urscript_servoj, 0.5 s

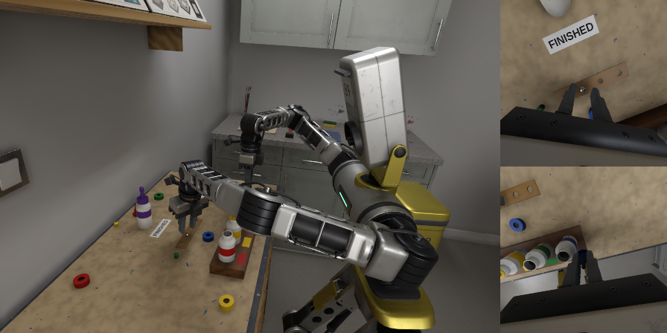R joints 124 54 -105 115 -67 94 -109, 373 -214 1024, 0 0 -100, -19 -98 1, 13. L joints 102 -5 -108 52 -70 73 -171, 553 -66 929, 13 -13 -98, -70 -72 0, 28. Torso joints 350. Base. Camera 362 685 1481, 1 -91 -40, -100 -4 6
servoj([2.1655, 0.9369, -1.8309, 2.0087, -1.1641, 1.6376, -1.9110]) # right
rq_move(226) # right
servoj([1.7878, -0.0789, -1.8840, 0.9055, -1.2204, 1.2718, -2.9784]) # left
rq_move(191) # left
set_torso([0.350])
set_base([0.000, 0.000, 0.0000])

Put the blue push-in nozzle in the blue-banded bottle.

servoj([2.1701, 0.7970, -1.8122, 1.9321, -1.1175, 1.6164, -1.8560]) # right
rq_move(235) # right
servoj([1.7860, -0.0788, -1.8845, 0.9057, -1.2210, 1.2702, -2.9784]) # left
set_torso([0.351])
